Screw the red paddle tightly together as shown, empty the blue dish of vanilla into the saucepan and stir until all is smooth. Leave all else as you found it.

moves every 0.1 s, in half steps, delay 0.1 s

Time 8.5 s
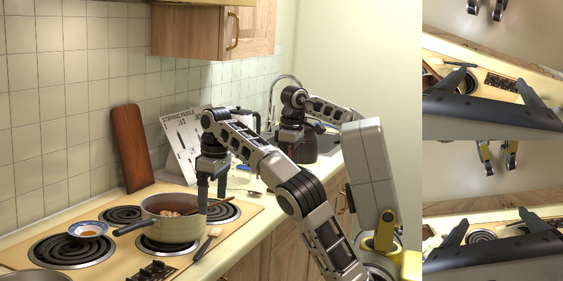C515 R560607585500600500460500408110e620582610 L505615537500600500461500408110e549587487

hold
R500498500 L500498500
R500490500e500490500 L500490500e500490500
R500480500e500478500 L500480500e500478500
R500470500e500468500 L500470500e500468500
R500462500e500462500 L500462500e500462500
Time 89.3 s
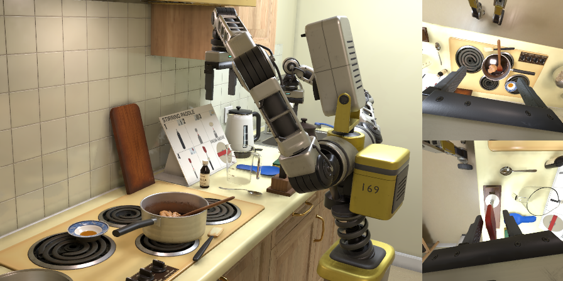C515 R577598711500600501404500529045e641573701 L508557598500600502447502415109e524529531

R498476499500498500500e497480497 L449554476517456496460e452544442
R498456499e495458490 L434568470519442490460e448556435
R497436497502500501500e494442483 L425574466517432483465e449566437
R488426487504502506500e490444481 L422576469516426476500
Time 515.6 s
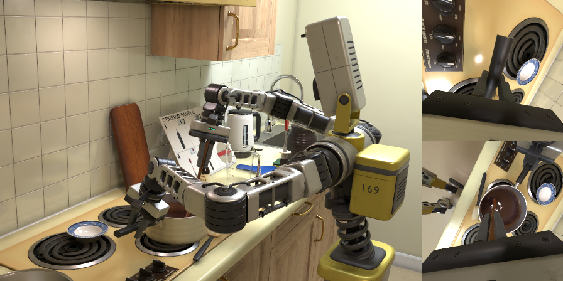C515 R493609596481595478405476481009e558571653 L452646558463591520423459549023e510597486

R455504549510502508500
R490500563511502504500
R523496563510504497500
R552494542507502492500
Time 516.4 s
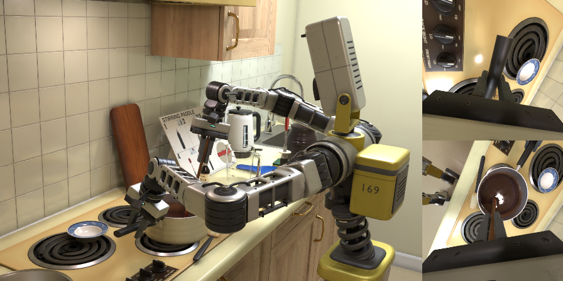C515 R500609606483597484404480481009e562569662 L452646558463591520423459549023e510597486

R483502433489498502500
R452504451491498507500
R434504476496500511500
R432506510501502513500
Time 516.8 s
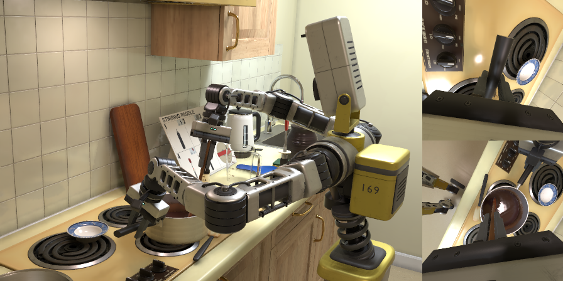C515 R495609594482596477404477481009e558571652 L452646558463591520423459549023e510597486

R441506537506502513500
R468502560510502506500
R497500568513504501500
R530496561512504496500
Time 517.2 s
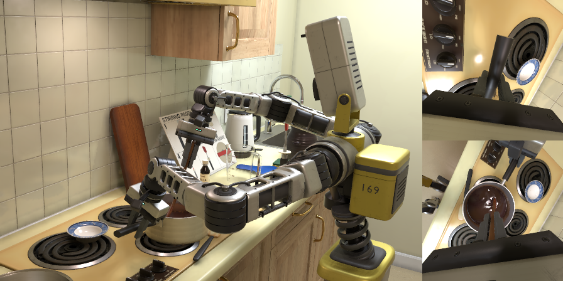C515 R485610603475595482406472481009e558572653 L452646558463591520423459549023e510597486

R555494545508502490500
R569494516502500488500
R569494488499498487500
R555496459494498489500
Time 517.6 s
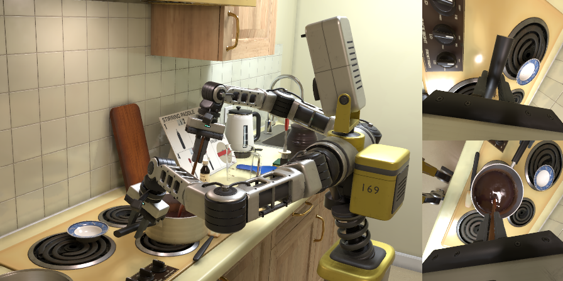C515 R497609610481597487404479481009e562569662 L452646558463591520423459549023e510597486

R532496440488498493500
R501500432487498499500
R471502437488498504500
R447506456492498510500
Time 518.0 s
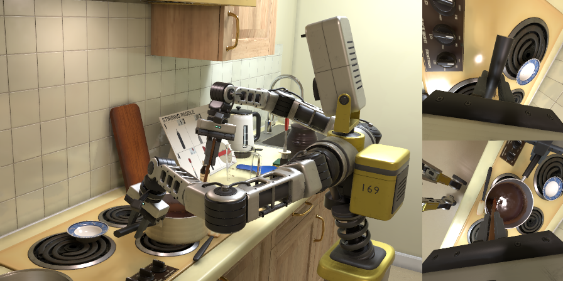C515 R501608598484597479404480481009e560571657 L452646558463591520423459549023e510597486

R433506478495500513500
R432506510501502513500
R437506535506502511500
R460504558510502506500
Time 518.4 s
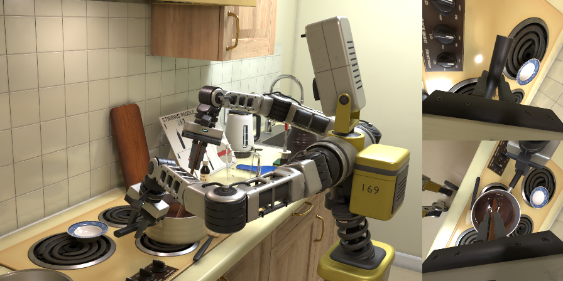C515 R487610595477595478406473482009e557572650 L452646558463591519423459549023e510597486

R491500567512504502500
R523496567511504498500
R548494553509502493500
R564494527506500490500e527480547
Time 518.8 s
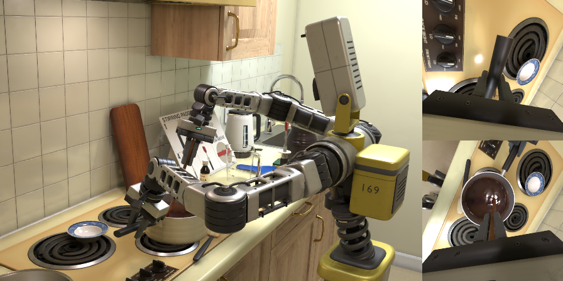C515 R488610609476596486405474482009e560571658 L452646558463591520423459549023e510597486

R570494502501500486500
R562496473496498488500
R547496452491498490500
R520498437487498495500
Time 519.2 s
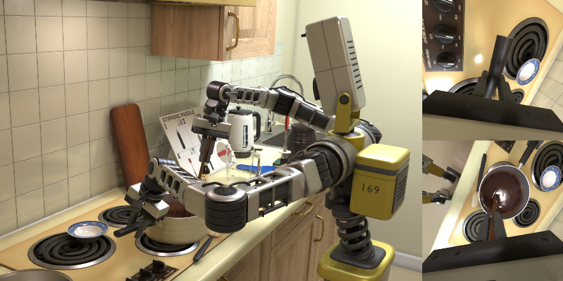C515 R501609607484598485404481481009e563568662 L452646558463591520423459549023e510596486

R492500432487498499500
R465504441489498506500
R443504459494498510500
R432506486498500512500
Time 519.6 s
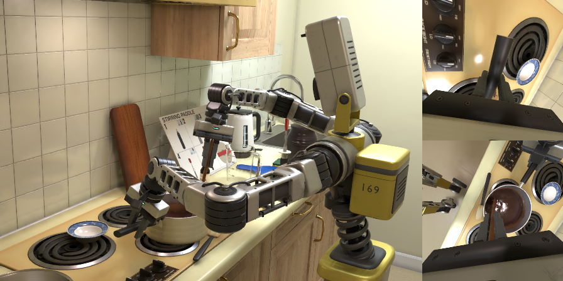C515 R498609594483596477404479481009e558570654 L452646558463591519423459549023e510596486

R429506511501502513500
R444506540506502511500
R463504561510504508500
R496500569512504502500
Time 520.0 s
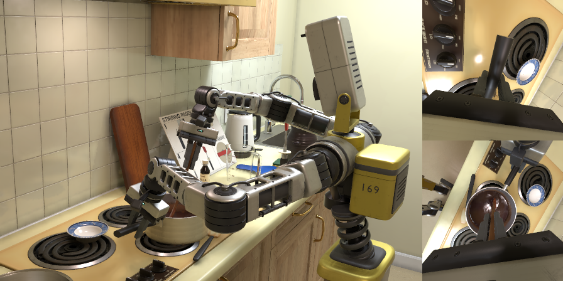C515 R485610598476595480406472481009e557572651 L452646558463591519423459549023e510596486

R526496566512502496500
R552494548510502491500
R565494525505502487500
R569494495499500487500
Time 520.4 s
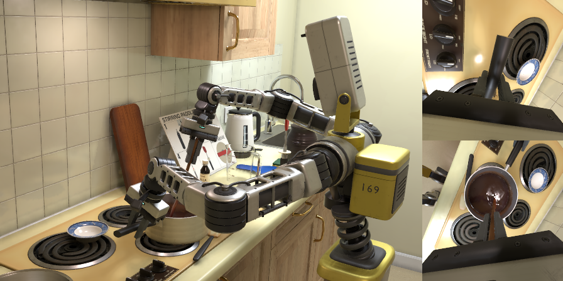C515 R492609610478597487405476481009e561569660 L452646558463591520423459549023e510596486

R561494470494498489500
R539496451492496493500
R512498442491498496500
R492502450491498501500
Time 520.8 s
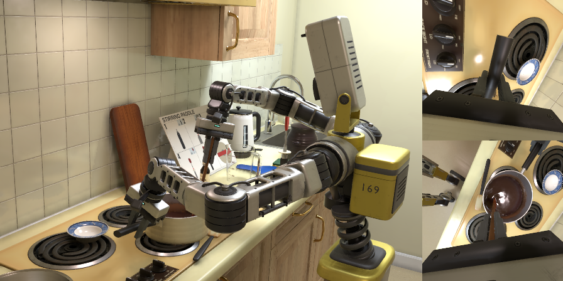C515 R502608603485597483404482481009e562569660 L452646558463591520423459549023e510596486

R483502466492498503500
R488500482
hold
hold
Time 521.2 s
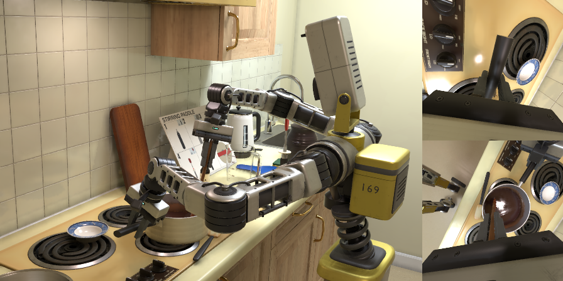C515 R500609597484596479404480481009e560570657 L452646558463591520423459549023e510596486

hold
hold
hold
hold
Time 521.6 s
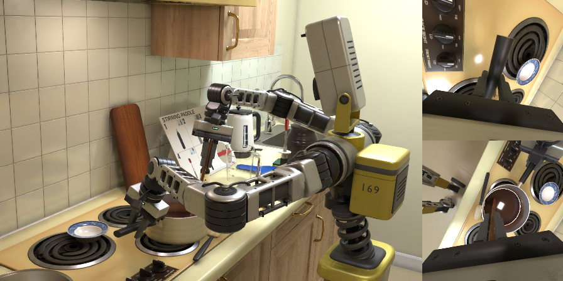C515 R500609597484596479404480481009e560570658 L452646558463591520423459549023e510596486

hold
hold
hold
hold
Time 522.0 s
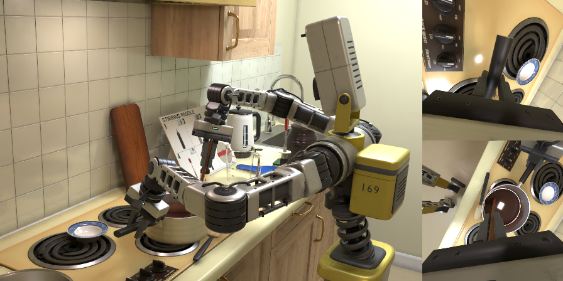C515 R500609597484596479404480481009e560570658 L452646558463591520423459549023e510596486

hold
hold
hold
hold
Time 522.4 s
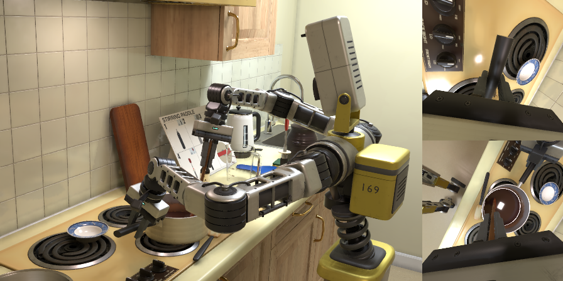C515 R500609597484596479404480481009e560570658 L452646558463591520423459549023e510596486

hold
hold
hold
hold
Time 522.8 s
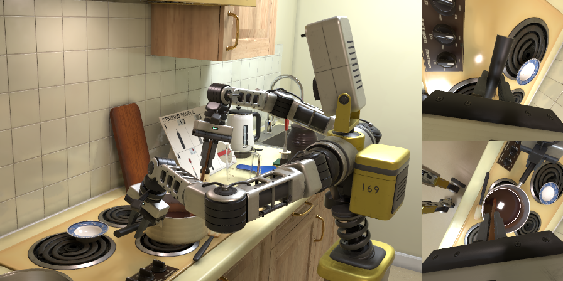C515 R500609597484596479404480481009e560570658 L452646558463591520423459549023e510596486

hold
hold
hold
hold
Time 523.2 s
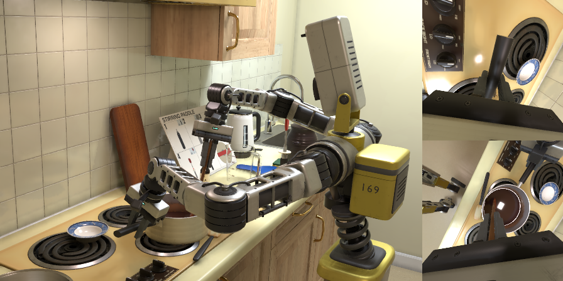C515 R500609597484596479404480481009e560570658 L452646558463591520423459549023e510596486

hold
hold
hold
hold
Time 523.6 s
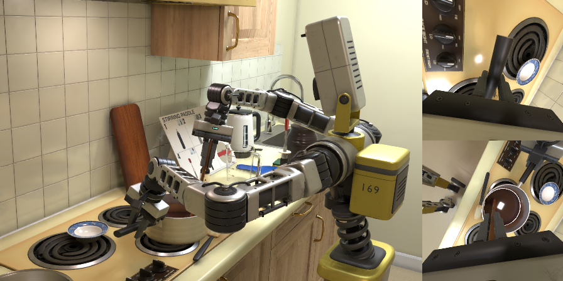C515 R500609597484596479404480481009e560570658 L452646558463591520423459549023e510596486

hold
hold
hold
hold
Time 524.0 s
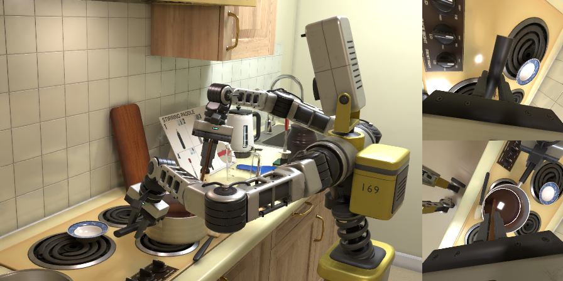C515 R500609597484596479404480481009e560570658 L452646558463591520423459549023e510596486

hold
R484502485497500503500
R468504472495500507500
R449506476496500509500
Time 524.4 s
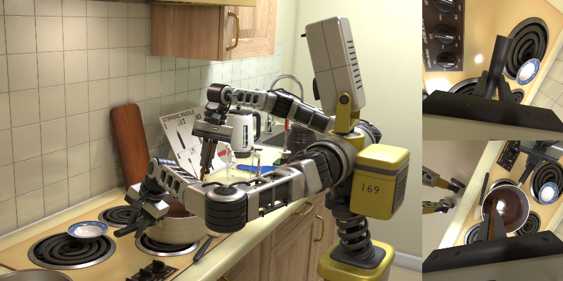C515 R498609595483596477404478481009e559571655 L452646558463591520423459549023e510596486

R436506494498500510500
R436504520503502510500
R448504544509504510500
R473502563512504507500
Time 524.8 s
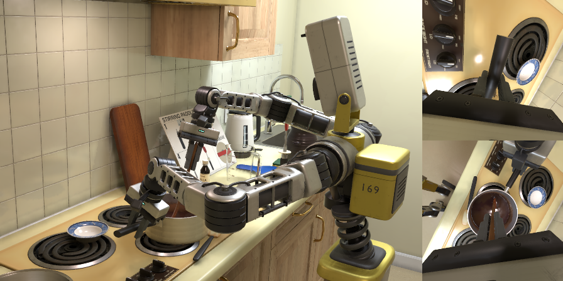C515 R485610596476595478406472482009e556572649 L452646558463591520423459549023e510596486

R498500570512502502500
R524496565510502497500
R546494552510502491500
R561494530507502488500
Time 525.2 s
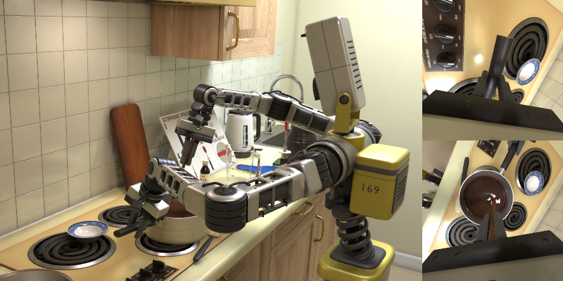C515 R486610610475596486406473481009e560570657 L452646558463591520423458549023e510596486

R569496510502500488500
R565494487498500489500
R558494467494498487500
R542496448491498490500
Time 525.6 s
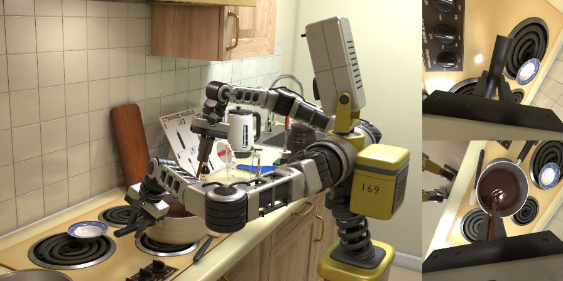C515 R500609610483598487404481481009e563568663 L452646558463591520423458549023e510596486

R522498438487498495500
R498502435487498499500
R475502439488498504500
R455504450490498509500
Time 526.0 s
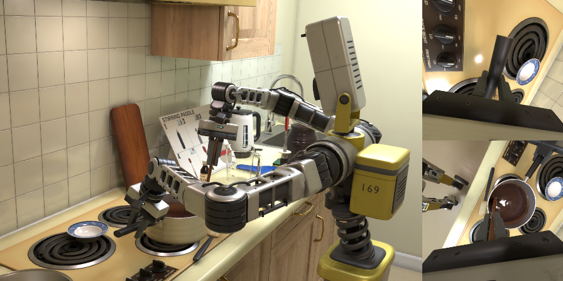C515 R503608597486597479403482481009e560570658 L452646558463591520423458549023e510596486

R442506467493498512500
R433506489498500512500
R430506509501502513500
R438504532506502511500
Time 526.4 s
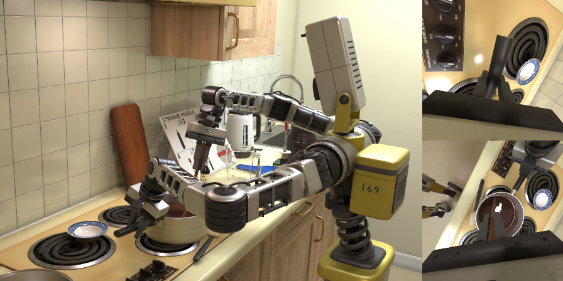C515 R490610592479595475405474481009e556572649 L452646558463591520423459549023e510596486

R452504552509504510500
R476502566510504506500
R500500571513504501500
R527496562512504496500
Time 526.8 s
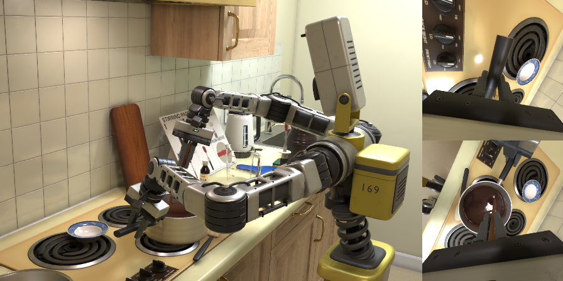C515 R482610603473595482406470482009e557572652 L452646558463591520423459549023e510596486

R547494550510502491500
R560494532506500490500
R568494512502500488500e523482539
R567494488499500487500
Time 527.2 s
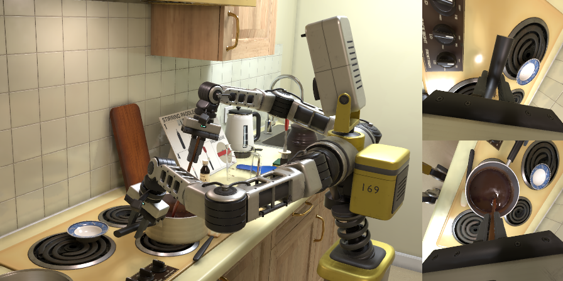C515 R493609612478597488405477481009e562569662 L452646558463591520423458549023e510596486

R559496469494498487500
R543498450491498490500
R524498439487498495500
R498500433487498499500
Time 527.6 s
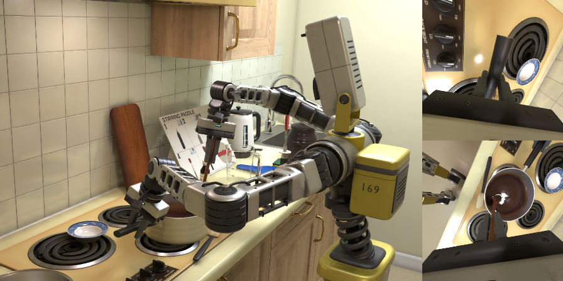C515 R504608605486598484403483481009e563568662 L452646558463591520423458549023e510596486

R475502439488498504500
R455504450491498507500
R442504467493498512500
R434506487497500514500
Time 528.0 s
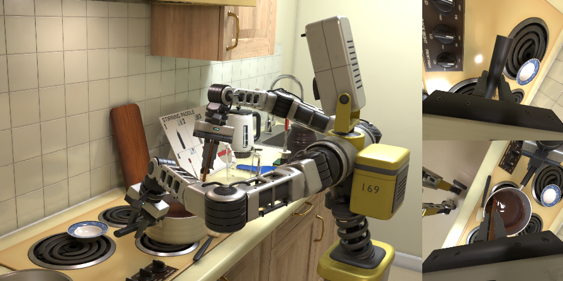C515 R498609593484596476404479481009e558570653 L452646558463591520423459549023e510596486

R430506509501502513500
R438506532506502511500
R453504550510504508500
R476500566511504504500
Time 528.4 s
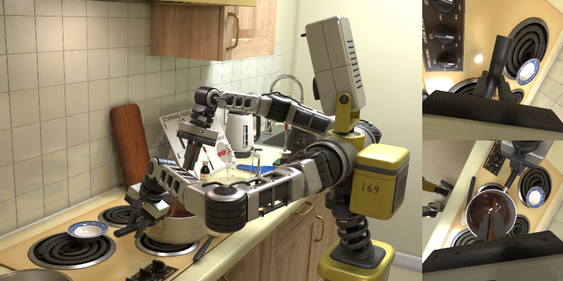C515 R484610596475594478406471481009e556572648 L452646558463591520423459549023e510596486

R503498570513504501500
R529496563512502496500
R549496551509502493500
R561494530504502489500
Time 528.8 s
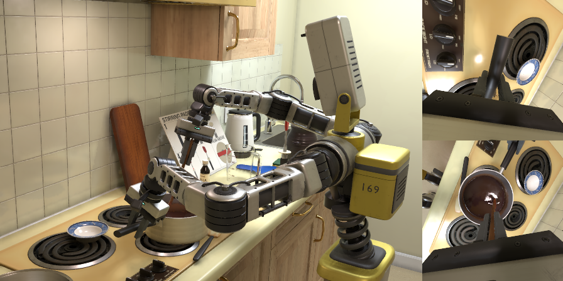C515 R486610610475596487406473481009e560570658 L452646558463591520423459549023e510596486

R567494511501500487500
R565494487499498487500
R559496469496498488500
R543496450490498492500
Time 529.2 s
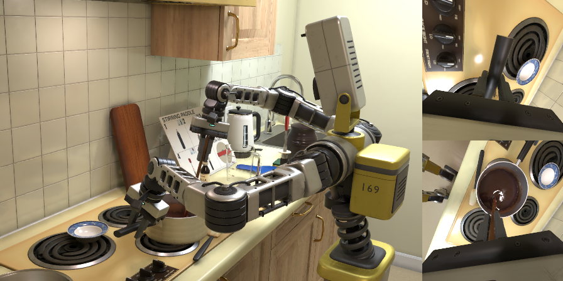C515 R500609611483598487404481481009e563568664 L452646558463591520423459549023e510596486

R524498439487498495500
R500500434487498499500
R477502437490498505500
R455504450491498507500
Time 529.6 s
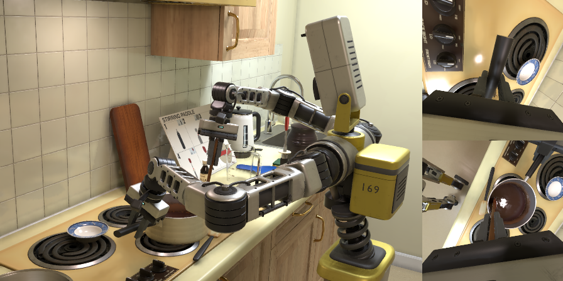C515 R503608598486597479403482481009e560569658 L452646558463591520423459549023e510596486

R441504464494498510500
R434506487498500512500
R432506508501502513500
R438506532504502512500
